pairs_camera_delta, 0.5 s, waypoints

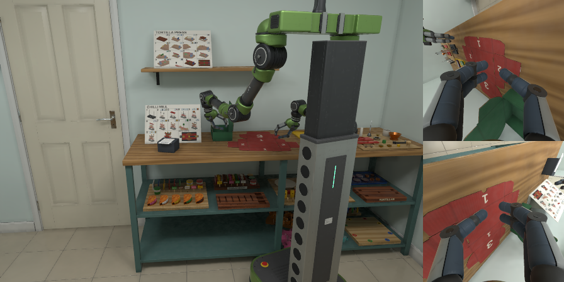R 447 -41 1942, -69 61 40, -72 -65 -25, 20, tips 0 -19 145, 12 18 146, -12 18 146. L 82 -99 1968, 72 65 24, -68 61 40, 19, tips 0 19 145, 12 -17 147, -12 -18 147. Base. Camera 1542, -1 -95 -30

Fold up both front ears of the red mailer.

R: position x=+0 y=+0 z=+0 rotation rx=+0.0 ry=+0.0 rz=-0.1 grip=+1 thumb thumb_x=+0 thumb_y=+0 thumb_z=+0 index index_x=+0 index_y=+0 index_z=+0 middle middle_x=+0 middle_y=+0 middle_z=+0 | L: position x=+0 y=+0 z=+0 grip=+1 thumb thumb_x=+0 thumb_y=+0 thumb_z=+1 index index_x=+0 index_y=+0 index_z=+0 middle middle_x=+0 middle_y=+0 middle_z=+0 | base forward=+2 left=-96 turn_left=+3.1
